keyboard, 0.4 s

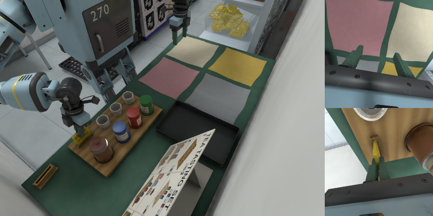R -358 652 396, -14 97 -21, 82 0 -57, 5. L 66 543 878, 1 100 0, 60 -1 80, 74. Base. Camera 729, -3 78 62, 100 4 0

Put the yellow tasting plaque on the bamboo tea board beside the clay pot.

R> f5 x1
